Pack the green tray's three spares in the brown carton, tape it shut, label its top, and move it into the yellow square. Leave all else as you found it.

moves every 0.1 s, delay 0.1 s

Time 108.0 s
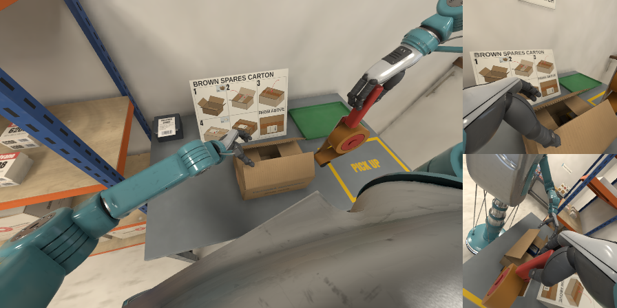C555 R590579345506600495402505480016t515531624i520561624m504562625e623539288 L514616333569572506506503400086t515504624i521403625m504403625e424585260 E471555

R480509504500500495500 L500517500
R459520508501500491500 L499533501
R449526510502500489500 L498538501
R453524509503500490500 L499533500
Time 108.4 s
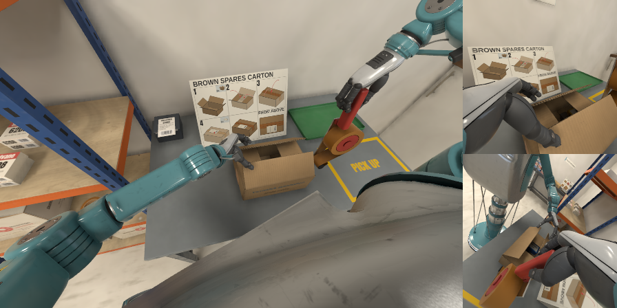C555 R580585347515599495403514480016t515531624i520562624m504562625e620539294 L514625333570572506505503400087t515504624i521403625m504402625e426589258 E471555

R472514505502500494500 L500530499500500500500
R490504502500500499500 L500527499
R497499500499500506500 L499519499t497499500m498502500
R496499500498500512500 Lm498501501
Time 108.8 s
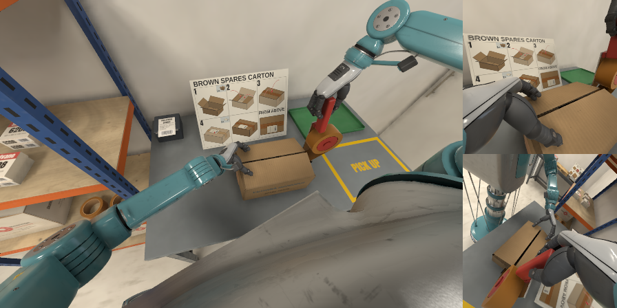C555 R570591349521598497404520480016t516531624i520562624m504562625e618540298 L514634334570571507505504400087t518504624i521403625m506402625e429592256 E471555

R495500500497501515500 Lt495499500m497501501
R495500500497501515500 Lt494499500
R495500499497500515500m500488494 Lt493499500m496501501
R494500499497500515500
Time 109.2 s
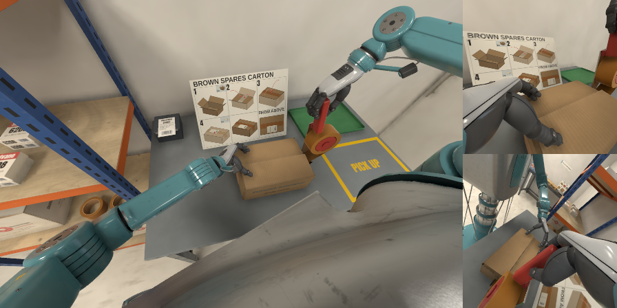C555 R567591349501600493402500480016t515532623i520563625m504564626e619540297 L514634333570571507505504400086t518504625i521403625m506403625e429592256 E471555

R495499500498500511500 L499508499t493499500
Rt504535485i501483493m500492496 Lt492499499
hold
Ri500485495m500494498 Lm496500500
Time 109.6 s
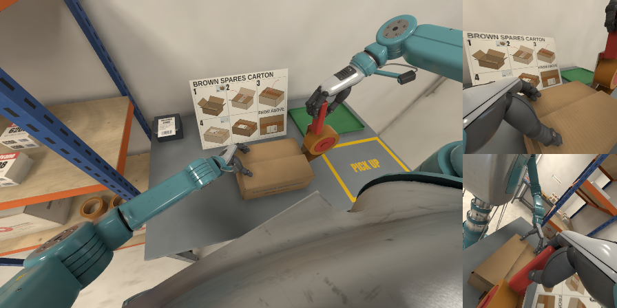C555 R566591349492599492402491480018t515528624i521560624m503561624e619540296 L514634334570571507505505400086t517504624i521403625m505403625e429593256 E471555

Lt492499500m496500501
R497496499499499505500 Lt491499500
R497493498498499507500
R495487498
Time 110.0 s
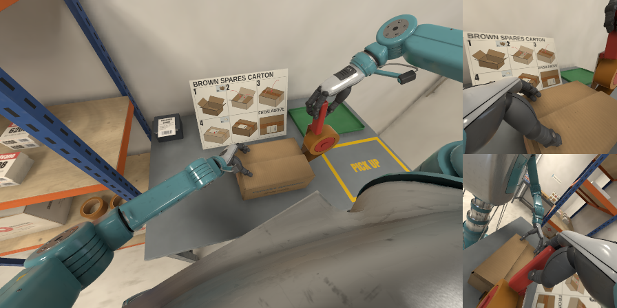C555 R566591348491599491403490480018t515527624i522560624m503561625e619540296 L515634334570571507505505400086t516504625i521403625m504403625e429593256 E471555

R493482498499500504500 Lt491499499
R492480498499500502500i499487495m501494497
R492480499499499502500
R488481498500499500500
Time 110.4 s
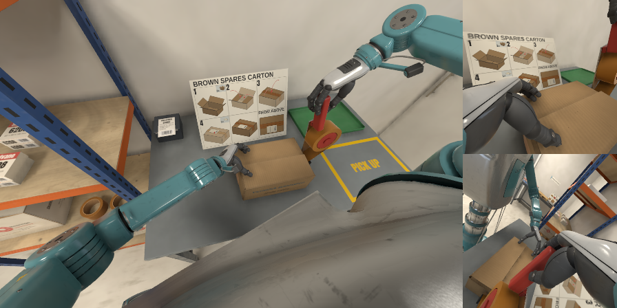C555 R565585348492599492402490481019t512527624i522559624m503562625e619539296 L515634334570571507506505400086t516504624i521403625m504403625e429593256 E471555

R482482497500500497500t509537485m501491496
R474489495501500493500 Lm497499500
R467496494502500489500 Lt491499499
R464500494502500488500
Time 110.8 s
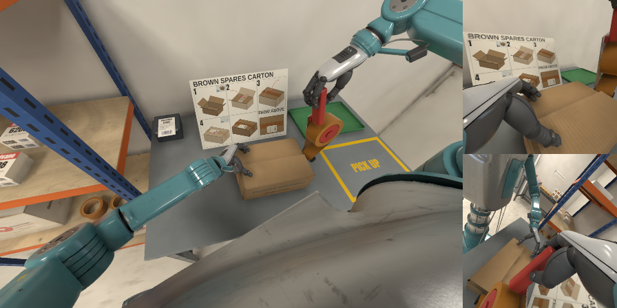C555 R558580346504600494402503480019t512527624i522559624m504562625e617539301 L515634334570571507506505400086t516504624i521403625m504403625e429593256 E471555

R465502494502500490500 Lm498500501
R468502494501500494500t510537484m500490495
R471500494501500498500 Lt491499500
R471497495
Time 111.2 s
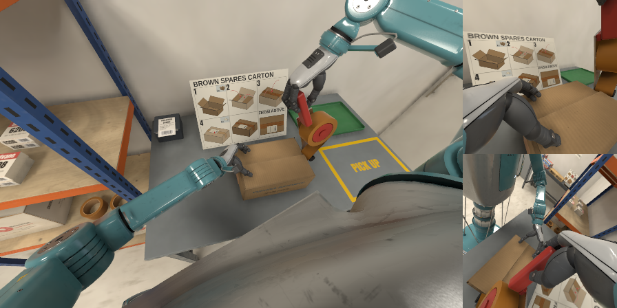C555 R545580343520598497404519480019t512527624i522559624m504563625e610540309 L515634333570571507506505400086t514504624i521403625m504403625e429593256 E471555

R471497495499500504500 L498508499t493499500
R473500495e492498510
R476501496499500505500e491497509 Lt495500499
R484501498 Lt495500499
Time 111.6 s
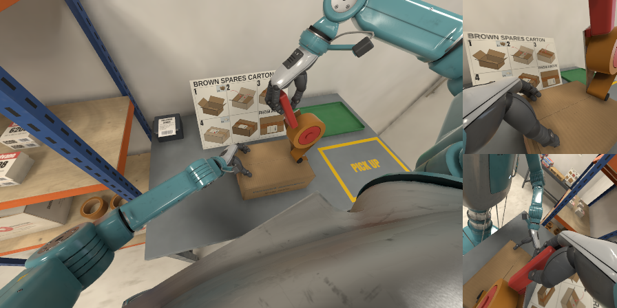C555 R533579341520598497404519480018t515528624i522560624m504562625e606539315 L515635334570571507505505400085t513503625i521403625m504403625e430593256 E471555

hold
Lt496501499
Lt496501500m497500500
L499506499t497501500
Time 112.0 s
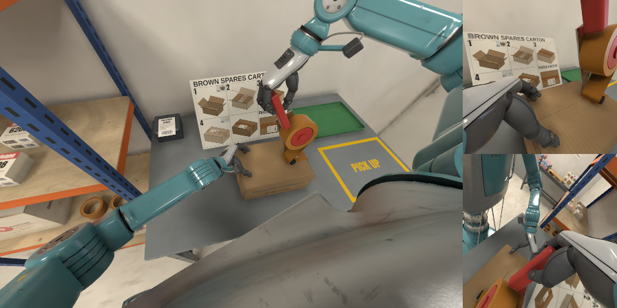C555 R530579341518598496404517480018t515528624i522560624m504562625e605539316 L515634334570571507505505400086t513503624i521403625m504402625e429593256 E471555

L500497499500501502500
L501489498502502502500t498501499e494494503
Rt509536484 L503486497506504502500t500501499e494495503
L506490496508505503500t503500500m501500500
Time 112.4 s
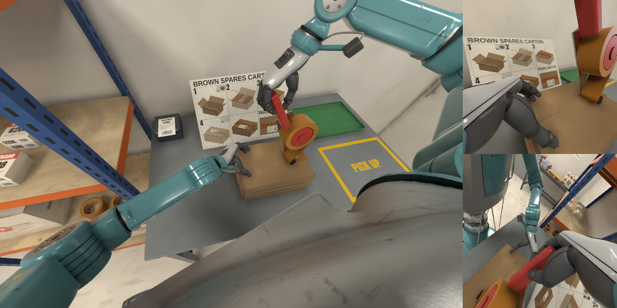C555 R530579340518598496404517480018t515528624i522560624m504562625e605539315 L515631332568573509501511401086t511504624i521403625m502402625e428592257 E471555

L507495495509506504500t504500500m502500500
L507496495510506504500
L507496494512507504500
L509496493514508505500
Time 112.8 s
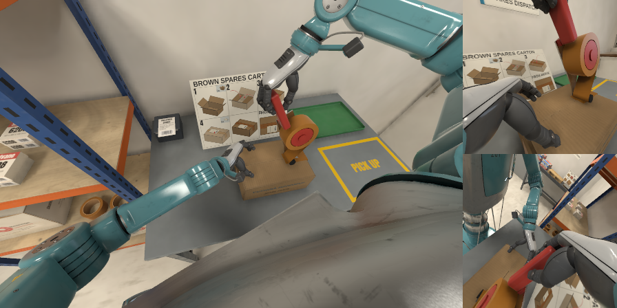C555 R530579340518598496404517480018t516528624i522560624m504562625e605539315 L518629330565575513492524403086t515504624i521403625m504402625e428593255 E471555

L509496493516509505500
L510496492516510505500
L510497492515510506500
L510497492515509506500
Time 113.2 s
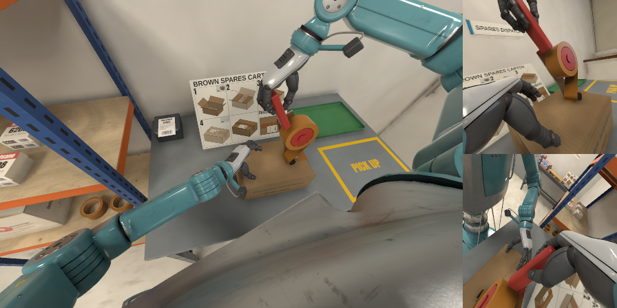C555 R530579340518598496404517480018t516528624i522560624m504562625e605539316 L522627327561576522476544414086t515504624i521403625m504402625e428595253 E471555

L510496492516509505500
L509496492516509505500
L509497493516509506500
L510497493516509506500
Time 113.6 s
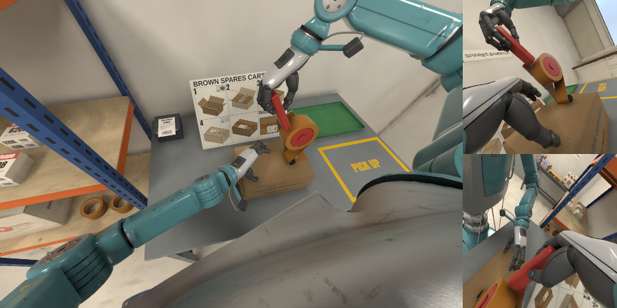C555 R530579340518598496404517480018t516528624i522560624m504562625e605539316 L526626324558574532461561431086t515504624i521403625m504402625e429597251 E471555

L510497492515509506500
L509497492515509506500
L509497493515510505500
L509498493515510505500
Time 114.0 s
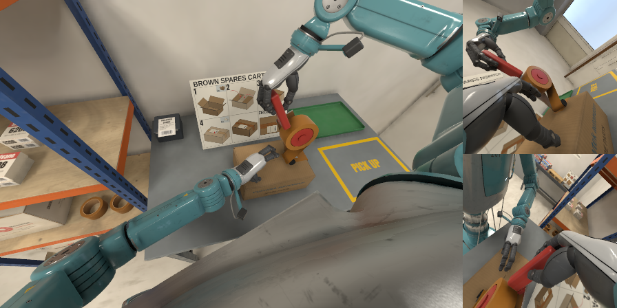C555 R530579340518598496404517480018t516528624i522560624m504562625e605539316 L530624321557571541447570452086t515504624i521403625m504402625e430598251 E471555

L509499492516509506500
L509502492515509506500
L506510495510506503500
R498503500 L503517498505503501500
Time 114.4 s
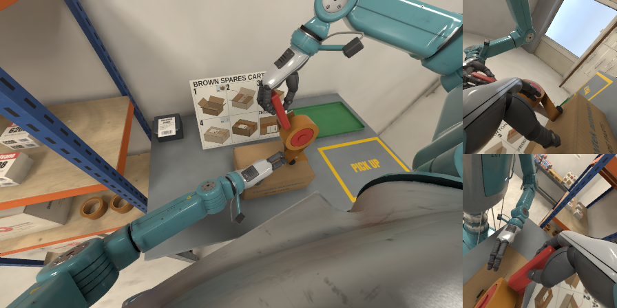C555 R530579340518598496404517480018t516528624i522560624m504562625e605539316 L533625318558566548438574474086t515504624i521403625m504402625e433600249 E471555

R488503498 L501513500
R476503496
R470503496 L500507502t503506500
R469503496 Lt503507500
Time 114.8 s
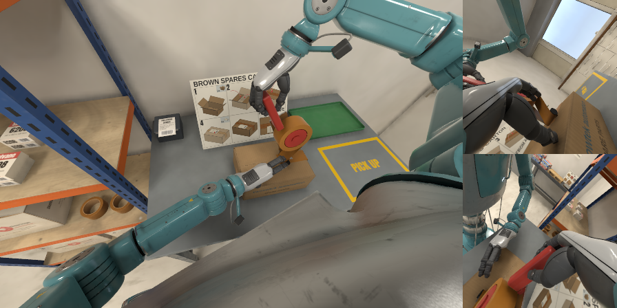C555 R522579339518598496404517480018t516528624i522560624m504562625e600539320 L534627318558566549437574476080t513498625i521403625m504402625e434601248 E471555

R469502496 Lt504509500
R469502496 Lt504510499
R469503496 Lt505511498
R469503496e479499512 Lt505513498
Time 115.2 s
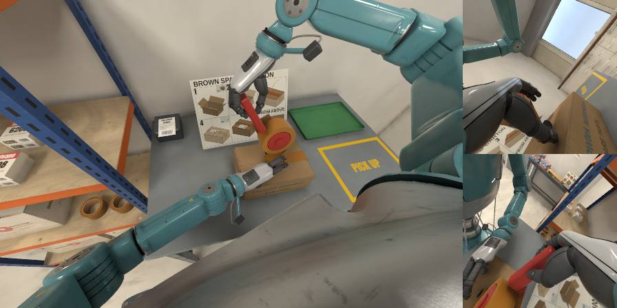C555 R509579337518598496404517480018t517528624i522560624m504562625e590539327 L534627318558566549437574476081t513498626i521403625m504402625e434600249 E471555

R469503496e479497511 Lt505513497
R469502496 Lt506514497
R469503496 Lt506515496
R469503496t506537484 Lt506515497
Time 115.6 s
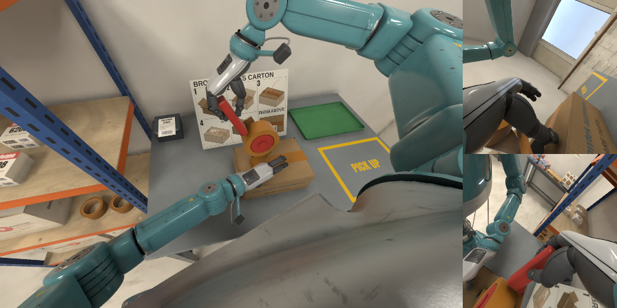C555 R495579334518598496404517480018t517528624i522560624m504562625e579538332 L534627318558566549437574476082t514499625i521403625m504402625e434600249 E471555

R469503496 Lt506516497
R470503496501501502500 Lt507516497
R478503497502500496500 Lt507517496
R486503499503500490500
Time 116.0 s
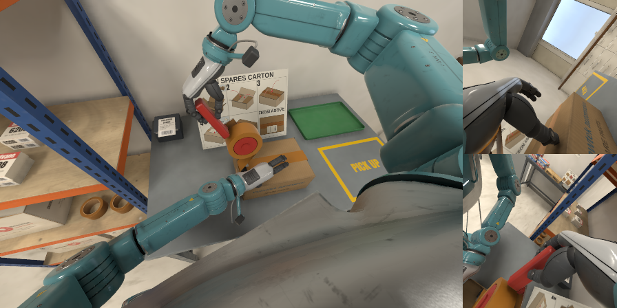C555 R484579332522597497404521480018t517529624i522561624m504562625e566537336 L534627318558565549437574476083t514501625i521403625m504402625e434600249 E471555

R490503500504500487500 Lt508517495
R491503499504500485500 Lt508518495
R489501499504500485500t501533484i498481493e464486500
R487501498504500484500e461487498 Lt508518496
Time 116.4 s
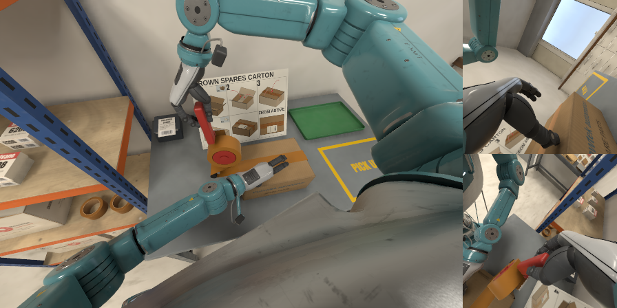C555 R480580331542591501411542481016t522532624i521564625m503562624e552533337 L534626318558565549437574476084t515502624i521403625m504402625e434600249 E471555

R483500497504500485500t499531485e457489495 Lt509519495e503504495
R479501496503500488500i500478492m501490495e456491493 Lt508518495
R480507496502500491500 Lt509518495
R484515496502500492500t498530486
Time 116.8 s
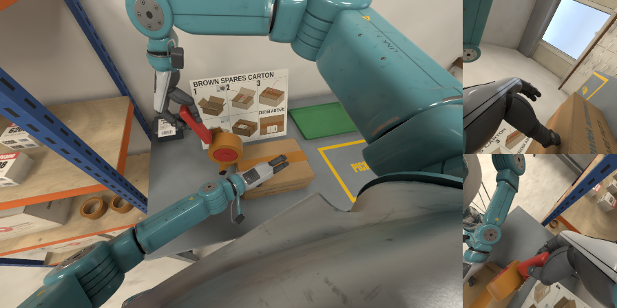C555 R473582330557582505420557483015t521533623i522565625m503562624e535530334 L534627319558565549437574477084t515502624i521403625m504402625e434600249 E471555

R488519498502500491500 Lt509517495
R491519499502500489500
R493517499503500486500t498531485i498479492 Lt510516495
R493514498504500484500
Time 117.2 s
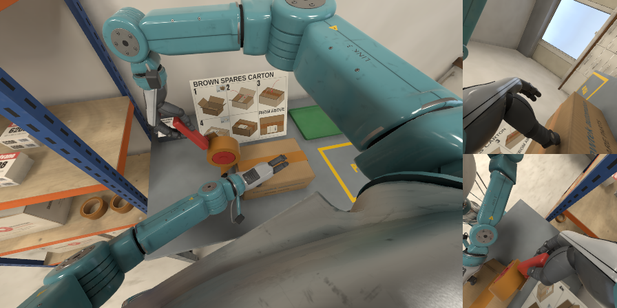C555 R469590329569572507430570486016t519532624i523564625m503562624e523533331 L534627319558565549437574477084t515502624i521403625m504402625e434600249 E471555

R492511498504500484500 Lt508516495
R491509498503499484500 Lt505516495
R492508498503499483500 Lt507516495
R493507498504500484500e464517475 Lt501515496
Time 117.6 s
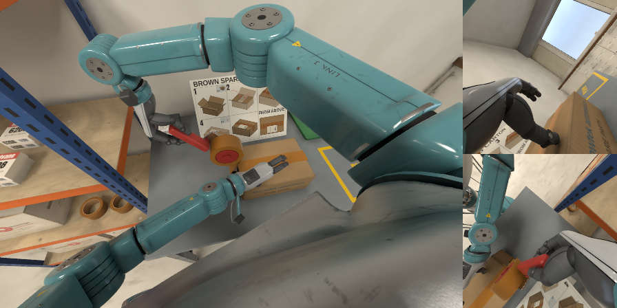C555 R466593329584554510447584489017t518531624i523563625m503563624e507537322 L534627319558565549437574477084t514501624i521403625m504402625e434600248 E471555

R496504499503500490500t499532485i498481493m501489496e477512483 Lt504516496
R500501500501500495500e490505492 Lt501516496
Lt503516496
R502500500 Lt500515496
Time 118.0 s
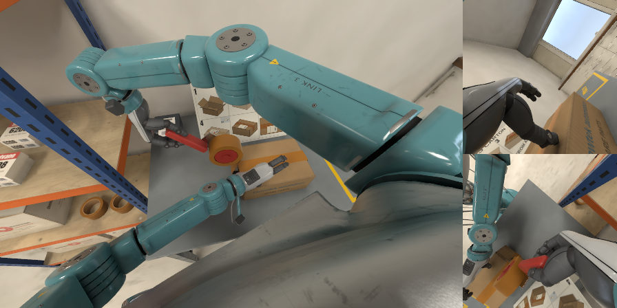C555 R465594328587548511453588490017t518531624i523563625m504563624e502540319 L534627318558565549437574477083t513501623i521403625m504402625e434601248 E471555

R502500500 Lt504516496
R502497495501500495500 Lt503516496
R502496491501500494500 Lt505516496
R501502493501500494500
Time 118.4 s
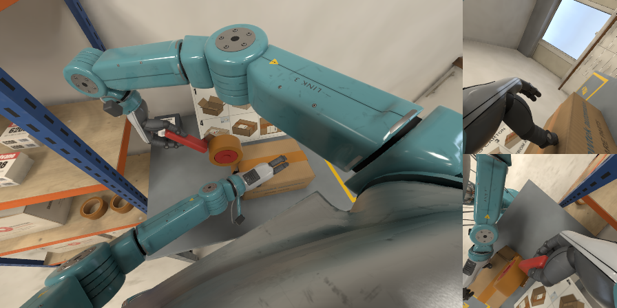C555 R464593326588546511454588491017t518531624i523563625m504564624e502540318 L534627318558565549437574476083t513501623i521403625m504402625e434601248 E471555

R502510498
R503515500
R503516501t498533485e494517495 L498507500t500515496
R503516501501500496500 Lt504516496
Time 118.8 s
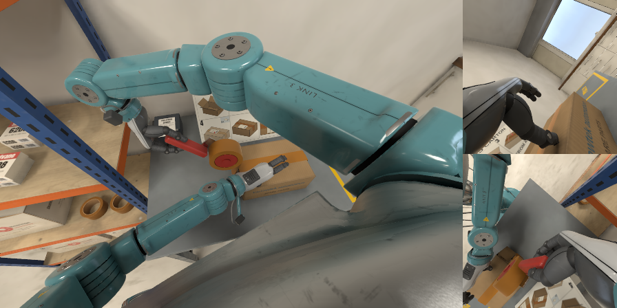C555 R464599326588546511455589491018t517531624i523563625m504564624e501544317 L534627318558565549437574476083t513501623i521403625m504402625e434601248 E471555

R505514501 Lt505516496
R512502503499500502500 Lt505516496
R520489505498500509500e537487530
R524482505497500513500e547482533
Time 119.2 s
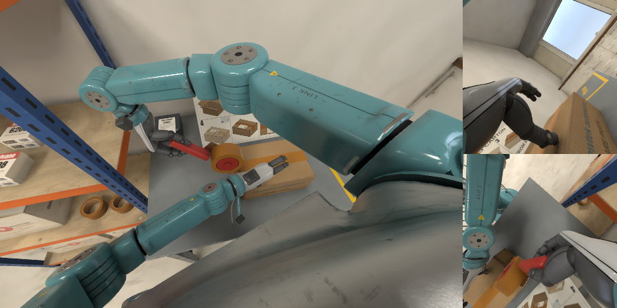C555 R468600327584553510448585489018t516531624i523563625m504564624e509544323 L534627318558565549437574477083t513501623i521403625m504402625e435601248 E471555

R522481504497500513500e544485526 Lt502515496
R509477502497501513500e533487516 Lt504515496
R496473499497501514500
R487470496497500512500
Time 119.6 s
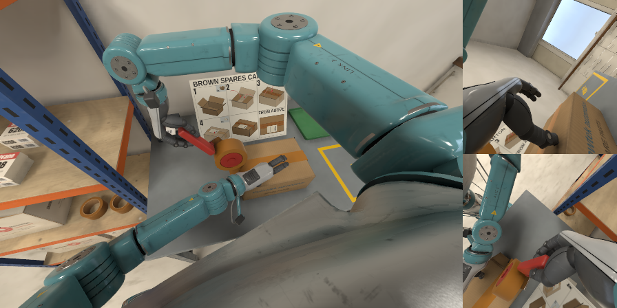C555 R471592327570571508430570486017t514531624i523562625m504565625e524538332 L534627318558565549437574476084t513501623i521403625m504402625e434601248 E471555

R483467497497500509500 Lt503515496
R481462497t503532486i497481493m501486495 Lt504515496
R482462496
R488475497 Lt505515496
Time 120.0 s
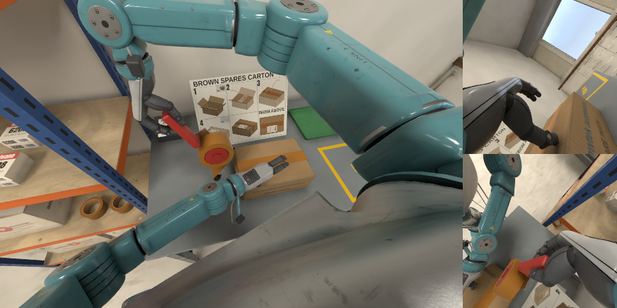C555 R463577325563577506424563484017t514531624i520563625m504564625e521532330 L534627318558565549437574476083t513501623i521403625m504402625e434601248 E471555

Lt504516497
R500499500 Lt503516497
Lt504515496
Lt503514496
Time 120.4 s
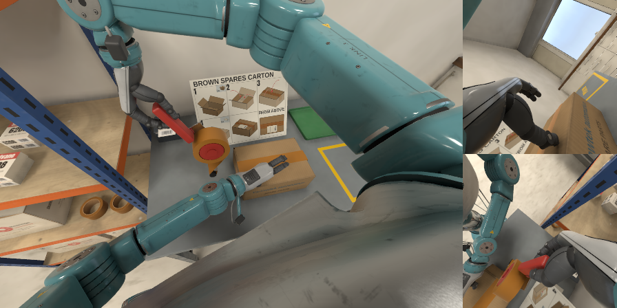C555 R462575325563577506424563484017t514531624i520563625m504564625e520531329 L534627318558565549437574476084t513501623i521403625m504402625e434601248 E471555

R500500500501500498500 Lt505515496
R506498502501500499500 Lt503515496
R516495505500500501500 Lt504515496
R523494507499500502500e528496510 Lt500515496
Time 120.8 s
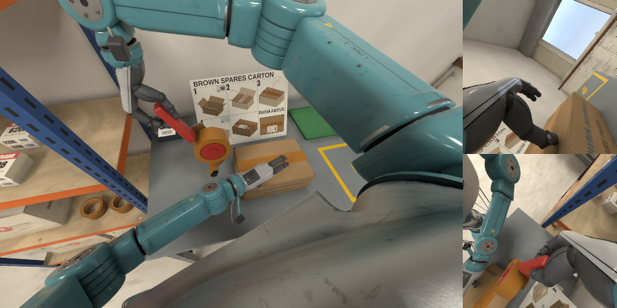C555 R465574326563578506424563485017t514531624i520563625m504564625e524531331 L534627318558565549437574476083t513501623i521403625m504402625e434601248 E471555

R526494507499500502500 Lt504516496
R531493508499500503500 Lt504515497
R541491510499501505500 Lt505515497
R550491512498501506500
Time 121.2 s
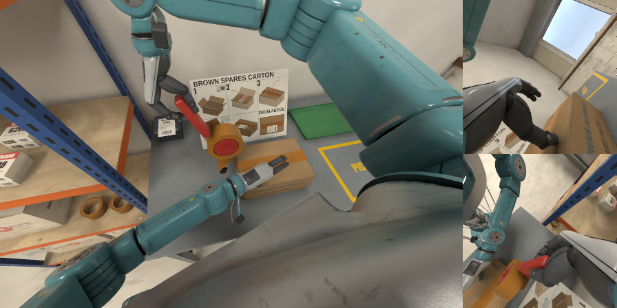C555 R479571329557582505419557484017t514531624i520563625m504564625e541530335 L534627318558565549437574476084t513501623i521403625m504402625e434601248 E471555

R553492513498500506500t504532485m501488495
R552493513498500506500e562503498 Lt503515496
R551494512498500506500 Lt505515496
R552495512498500506500 Lt500515496
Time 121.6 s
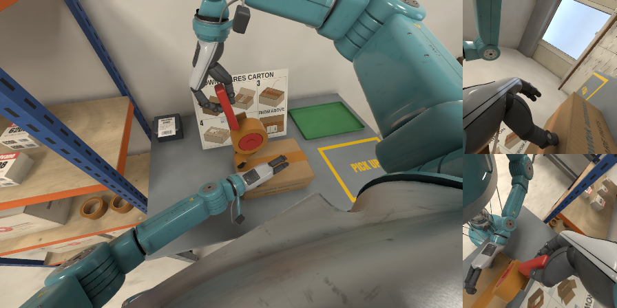C555 R501569335547588503414547483017t514531624i520563625m505564625e567533335 L534627319558565549437574477084t513501623i521403625m504402625e434601248 E471555

R553496512498500506500 Lt504515496
R552496512498500507500
R552496511498500507500
R552496511498500507500
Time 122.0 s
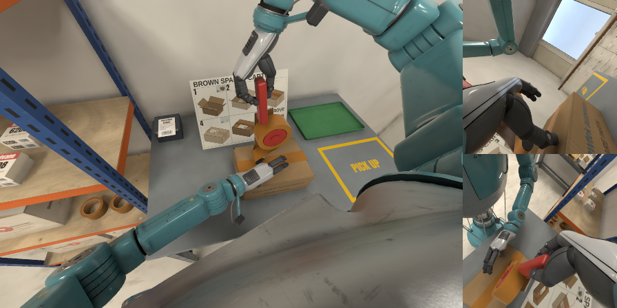C555 R523568339537593501409536482017t514531624i520563625m505564625e591537326 L534627318558565549437574476084t513501623i521403625m504402625e434601248 E471555

R553496512498500506500
R553496512498500506500
R553497512498500507500
R552498512499500507500t505532486i500480492
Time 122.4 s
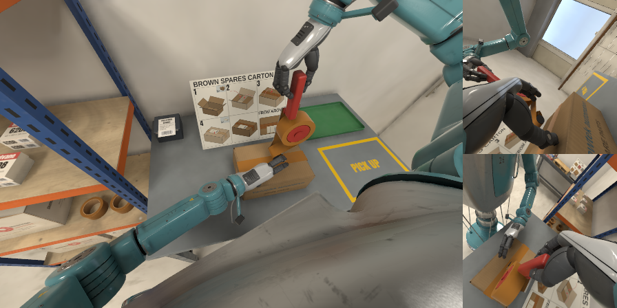C555 R546567344526597498405525481017t514532623i520563625m505564625e608538312 L534627318558565549437574476084t513501623i521403625m504402625e434601248 E471555

R552499512499500507500
R552499512498500506500
R552501512498500506500
R547502510499500506500
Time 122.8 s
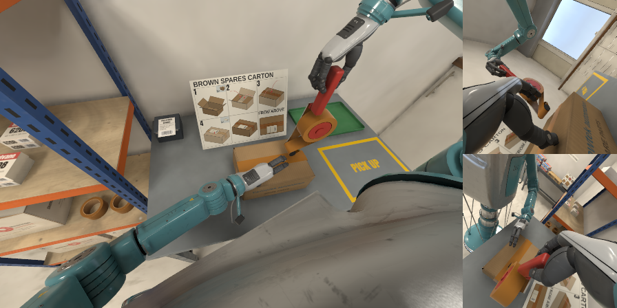C555 R568568349515599496403513480016t516532624i520563625m505564625e616538301 L534627319558565549437574476084t513501623i521403625m504402625e434601248 E471555

R536501508499500504500
R528501507499500503500
R525502506499500503500e502503498
R519502504e502503498
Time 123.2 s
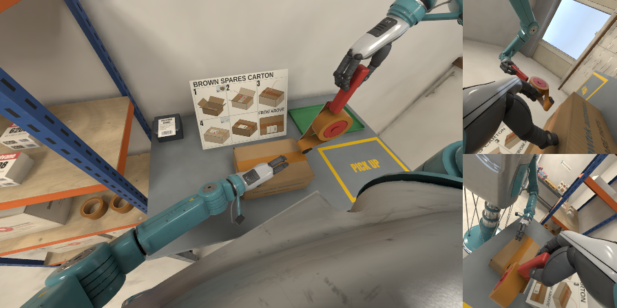C555 R581569352508600494402506480016t516532624i520563625m505564625e618538298 L534627318558565549437574476084t513501623i521403625m504402625e434601248 E471555

R509500502e500502500
R502499501
R499499501500500500500
hold
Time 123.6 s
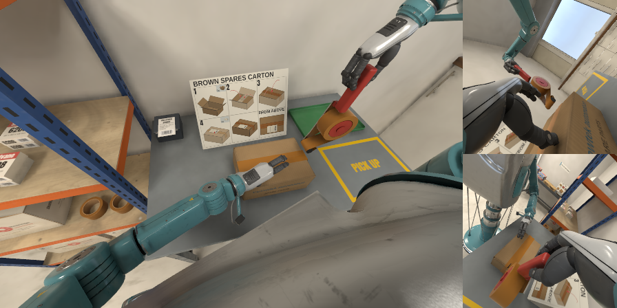C555 R584569353507600494402506480016t516532624i520563625m505564625e618538298 L534627318558565549437574476084t513501623i521403625m504402625e434600248 E471555

R500499500
R488498495501500497500
R467496488503500493500
R451494482505499490500
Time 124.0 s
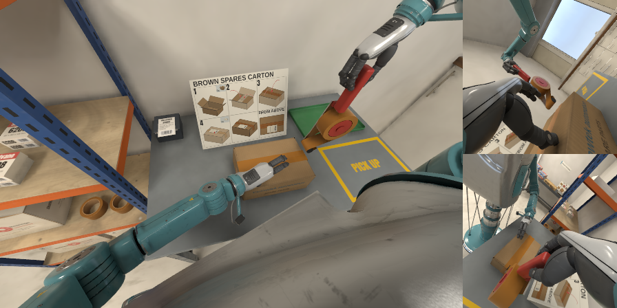C555 R578568350512599496403511481016t516532624i520563625m505564625e618538298 L534627318558565549437574476084t513501623i521403625m504402625e434600248 E471555

R446493480505499489500
R446494480505500489500
R446494480505500490500
R446496481504499490500e477498532
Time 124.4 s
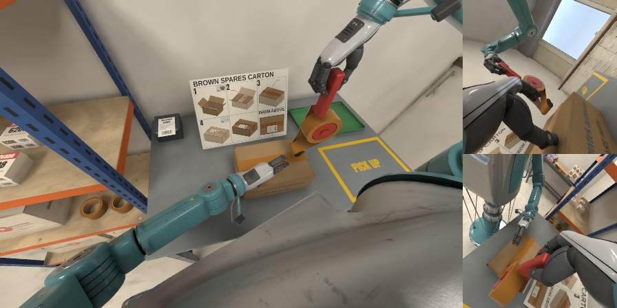C555 R556566342528596504406528481016t516532624i520563625m505564625e614538305 L534627318558565549437574476084t513501623i521403625m504402625e434600248 E471555

R446500484503499489500e468495537 Le503502495
R445503486503500489500e460493541
R444505488503500489500
R444507489502500488500
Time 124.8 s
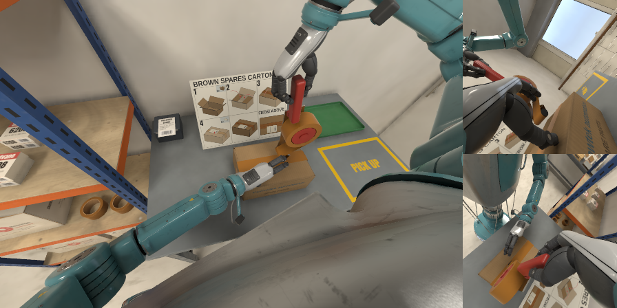C555 R533567336543590508412544482017t516532624i520563625m505563624e597536322 L534627318558565549437574476084t513501623i521403625m504402625e434601248 E471555

R445507489502500488500
R446507489503500489500
R447507489503500490500
R453510490502500491500e443494513
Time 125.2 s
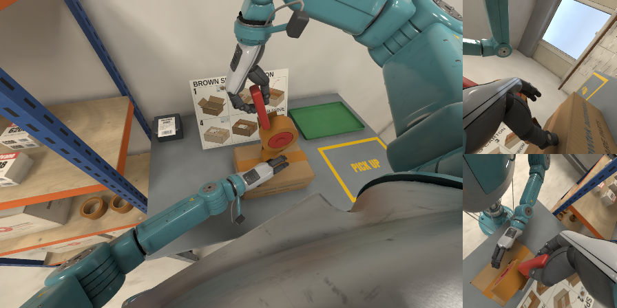C555 R510570331558581511421559484017t516531624i520563625m505563624e570534335 L534627318558565549437574476084t513501623i521403625m504402625e434601248 E471555

R462515492t502531486i500479491m500489496 Le502503496
R472517494500500500500
R481515496499500505500 Lt503515496
R488507498498500510500 Lt502515497
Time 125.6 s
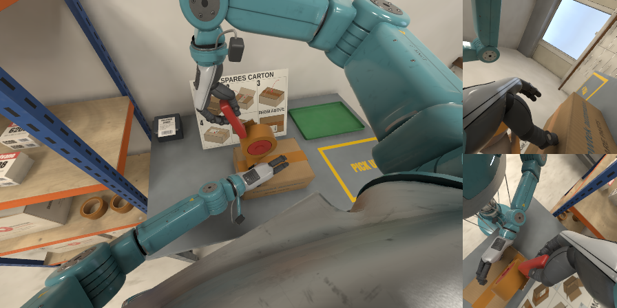C555 R497576329558580511421559484016t516531624i519563625m504563625e557536337 L534627318558565549437574476084t513501623i521403625m504402625e434601248 E471555

R493504498497500515500 Lt505515497
R496502500497500519500
R498501501496500520500 Lt505515496
R498500500496500519500t503528488i501477491m500487494
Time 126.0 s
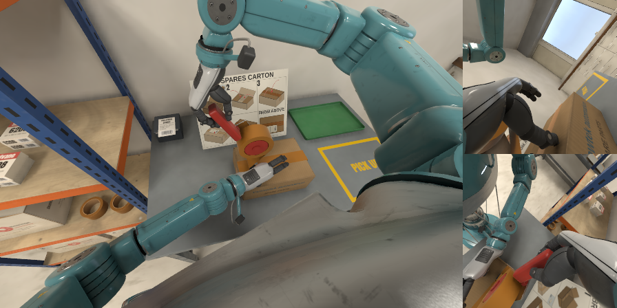C555 R494578328534594506408535482015t515535622i519565625m504566626e566540336 L534627318558565549437574476084t513501623i521403625m504402625e434601248 E471555

R497500500496500519500t503526489i501475490m500485493e530510493 Lt503515496
R493501499497500516500 Lt502515496
R487502498 Lt505515496
R482504497
